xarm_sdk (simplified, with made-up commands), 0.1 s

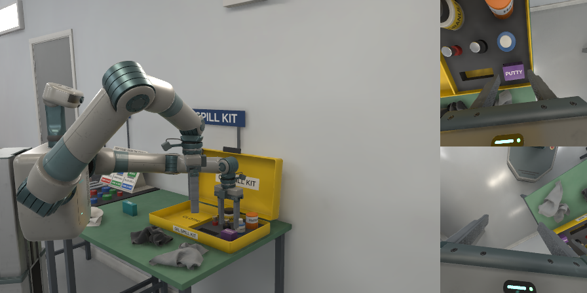R 505 -134 322, 0 0 -100, 0 100 0, 128. L 678 209 108, 0 0 -100, 65 -76 0, 72. Base. Camera 436 -1297 697, 14 98 -16, 99 -14 -1
right.set_servo_cartesian([504.8, -133.7, 322.2, -179.9, -0.1, 180.0])
right.set_gripper_position(850)
left.set_servo_cartesian([677.7, 209.1, 107.9, 179.8, 0.1, 40.4])
left.set_gripper_position(476)
base.move(0.0, 0.0, 0.0)

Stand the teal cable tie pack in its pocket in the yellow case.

right.set_servo_cartesian([504.8, -133.7, 322.3, -179.9, -0.1, 180.0])
left.set_servo_cartesian([665.6, 221.0, 150.6, 179.8, 0.2, 42.4])
